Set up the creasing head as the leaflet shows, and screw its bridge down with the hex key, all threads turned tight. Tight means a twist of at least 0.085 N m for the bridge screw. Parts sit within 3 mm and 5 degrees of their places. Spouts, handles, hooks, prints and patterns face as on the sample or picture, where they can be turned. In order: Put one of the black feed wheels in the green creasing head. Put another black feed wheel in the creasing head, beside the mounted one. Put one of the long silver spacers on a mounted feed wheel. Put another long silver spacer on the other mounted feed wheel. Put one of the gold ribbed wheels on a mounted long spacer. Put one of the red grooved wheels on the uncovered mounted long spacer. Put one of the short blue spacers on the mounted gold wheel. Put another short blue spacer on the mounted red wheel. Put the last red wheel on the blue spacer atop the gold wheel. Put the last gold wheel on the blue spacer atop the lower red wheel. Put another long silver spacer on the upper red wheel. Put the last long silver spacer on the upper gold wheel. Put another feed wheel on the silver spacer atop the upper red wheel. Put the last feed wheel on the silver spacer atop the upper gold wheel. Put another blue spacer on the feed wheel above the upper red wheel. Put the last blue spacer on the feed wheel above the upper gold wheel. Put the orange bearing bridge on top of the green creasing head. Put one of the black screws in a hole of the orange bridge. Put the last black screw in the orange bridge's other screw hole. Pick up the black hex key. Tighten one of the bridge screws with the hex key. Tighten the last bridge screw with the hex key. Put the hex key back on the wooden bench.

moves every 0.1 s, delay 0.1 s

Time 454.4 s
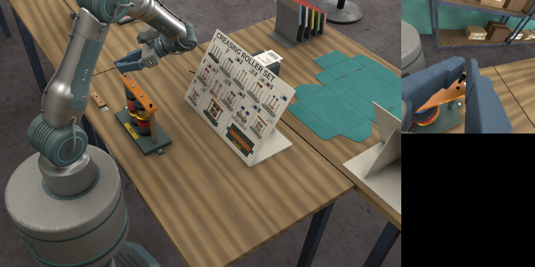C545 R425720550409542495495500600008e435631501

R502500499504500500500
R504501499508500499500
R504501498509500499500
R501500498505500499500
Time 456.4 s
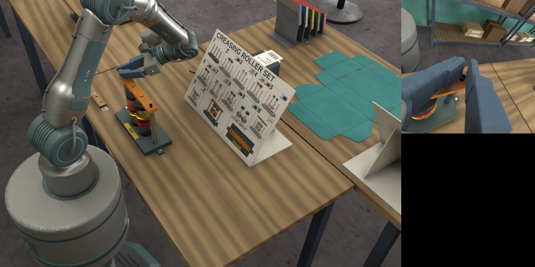C545 R426726550410543500495490599012e437632501

hold
R500499499
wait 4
R499499499
R498500499
hold
R499499499
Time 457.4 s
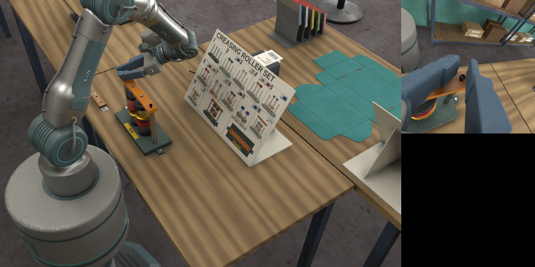C545 R426726550410543500495489599016e437632501

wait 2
R499498500
R499493501
R500475503
R500461507501499499503
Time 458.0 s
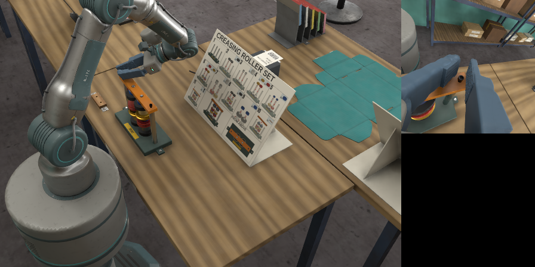C545 R426724550410543500495490599016e437632501

R501474520510494494500
R502497536520489489500
R504517549524485487500
R504526553526483486500
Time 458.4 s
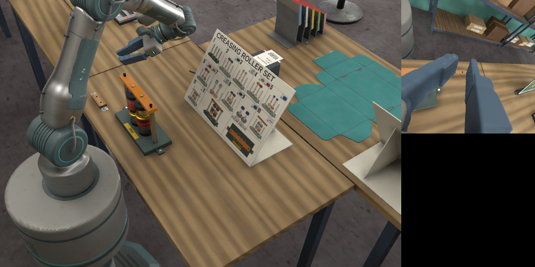C545 R427717562415553499482472594019e432629500

R505529554526481486500
R506529553525480485500
R509530550524479485500
R514530546523478485500
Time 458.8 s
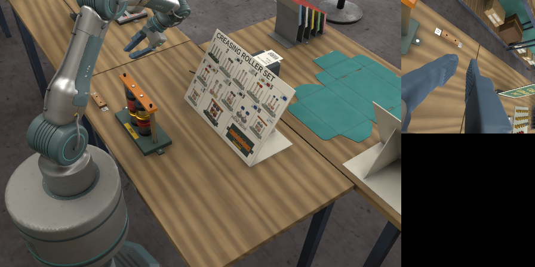C545 R430729585429570498448449569019e432637514

R521529540521477485500
R526529535520475484500
R532529529518474484500
R538529523517473485500
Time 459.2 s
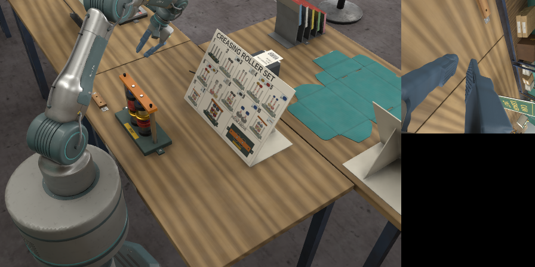C545 R439742602447585499418449528019e432647526

R545529517515472485500
R551528511514471485500
R555528507512471485500
R558528504510470484500
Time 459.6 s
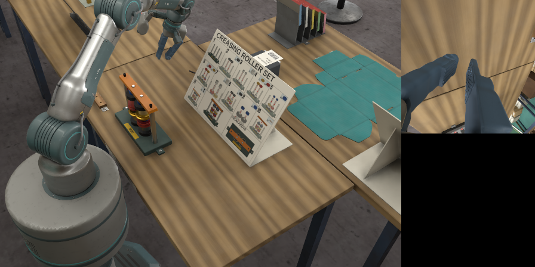C545 R459754610467594499408467481019e437657532

R559528503508469484500
R558527502506469484500
R552524501505469484500
R541518501503471485500
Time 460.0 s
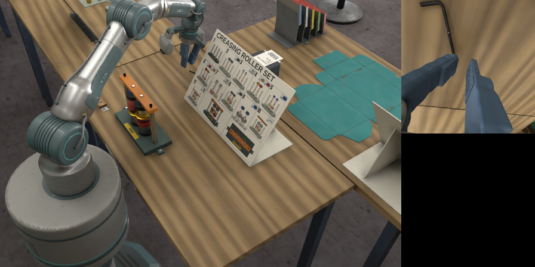C545 R483766612489599499422491438019e443667536

R523509500501481490500
hold
hold
hold
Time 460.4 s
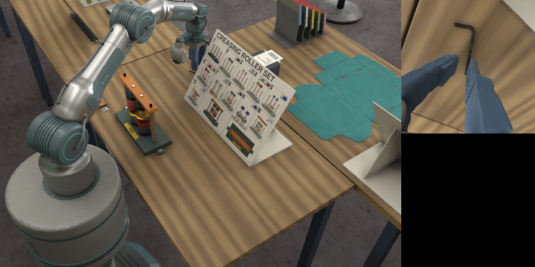C545 R492770613500600500437500422019e445670537

hold
R500499498
R501500497
hold
hold
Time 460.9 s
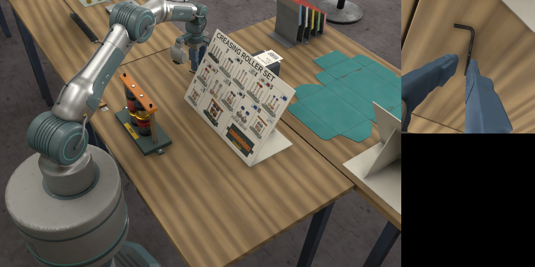C545 R492770612501600500437500422019e445670537

hold
R500505499500501500500
R501511500500502500500
R501512501500502500500
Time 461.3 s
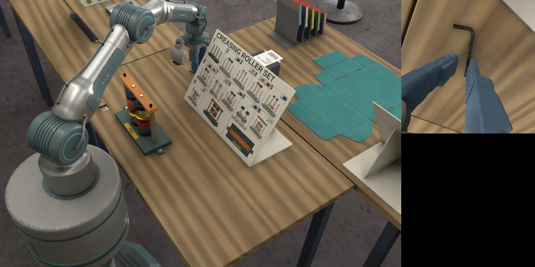C545 R492772612501600500436500423019e445671537

R500507500
hold
hold
hold
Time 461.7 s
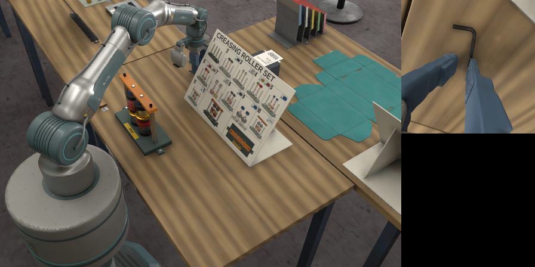C545 R492774613501600500435500424019e445673538

hold
R488501501500506500500
R473501504500514500500
R463501506500518500500
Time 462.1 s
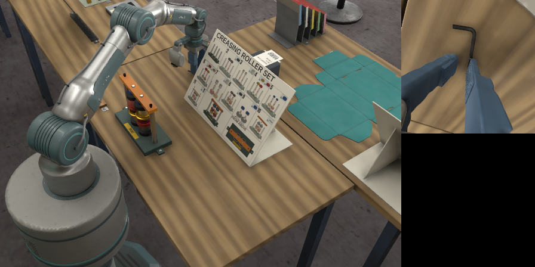C545 R489774614501600500431500428019e445673538

R461501506500519500500
R462502505500519500500
R462502503500519500500
R462502501500519500500
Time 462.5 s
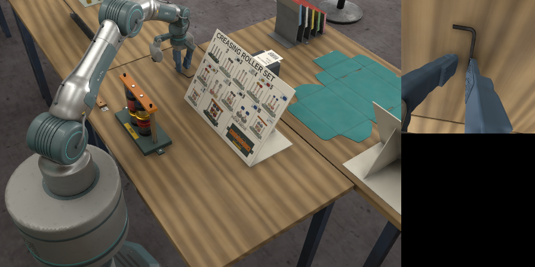C545 R474774617501600500413501450019e437668540

R461501500500519501500
R461501499499519501500
R462501498499519500500
R461501497500519500500
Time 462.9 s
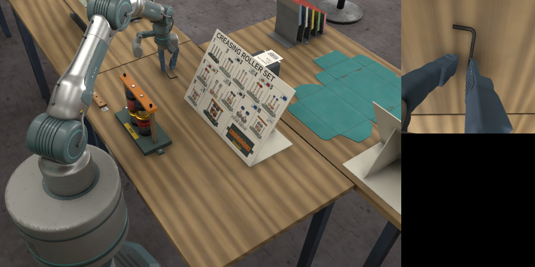C545 R458774617501600500403501477019e429663541

R461501496500519500500
R462501495500519501500
R462501493500519501500
R462501492500519500500
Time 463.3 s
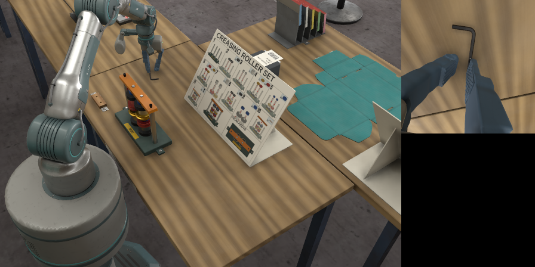C545 R442774616501600500400501505019e420658540

R462501491499519500500
R463501490499519501500
R464501489500519501500
R463501487500519500500
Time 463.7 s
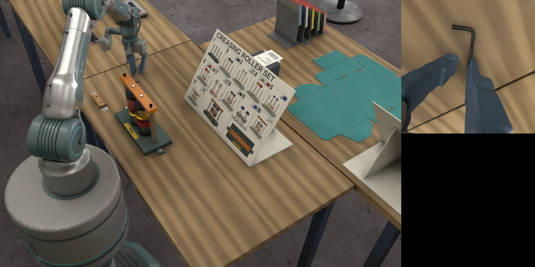C545 R426774614501600500406501533019e412654539

R463501486500519500500
R464501485500519500500
R465501484500519501500
R465501483499519501500
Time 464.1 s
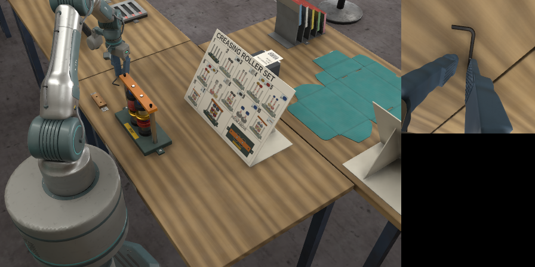C545 R411774609501600500419501558019e405649537

R466501482499519500500
R466501481499519500500
R466501479500519501500
R467501479500519501500
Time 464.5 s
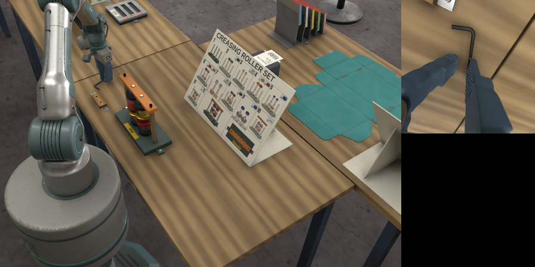C545 R397774602501600500438501579019e397645533

R469501478500519500500
R478501484499513500500
hold
hold
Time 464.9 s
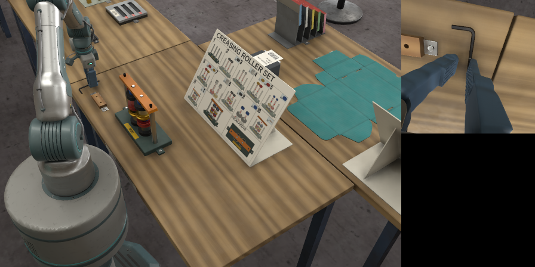C545 R386774595501600500457501590019e391642530

hold
hold
R496501495
R489501490
R483501487
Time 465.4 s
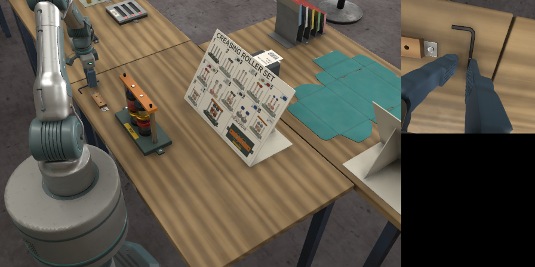C545 R386775595500600499457501590019e391642530

R481501485500501500500
R482500486
R485501487
R489501490
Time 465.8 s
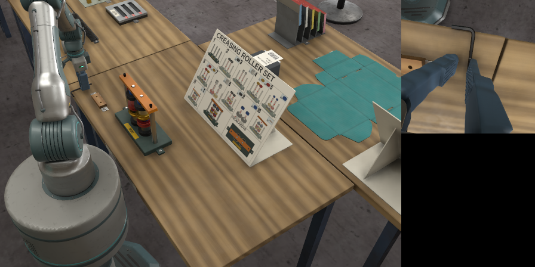C545 R378775590500600499458501591019e387640527

R493501493
R496501495
hold
hold
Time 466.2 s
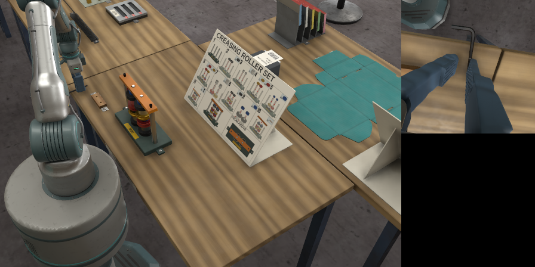C545 R375775588500600500458500591019e385639526

hold
R500495498
R498491497
R493490495500498500500
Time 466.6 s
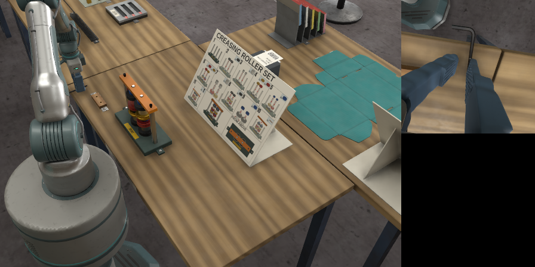C545 R375774587500600499458501591019e385639526

R488493491500496500500
R484496489500495500500
R481498487501494501500
R479499486501493501500
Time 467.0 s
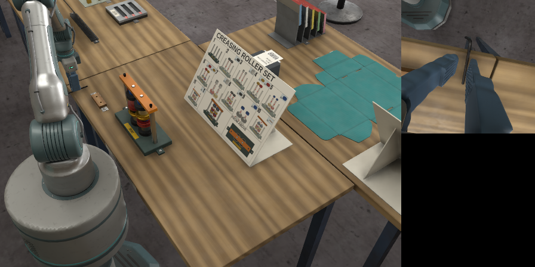C545 R370772585500600499454501589019e383637523

R481498487500493500500
R488498492
R496499497
hold
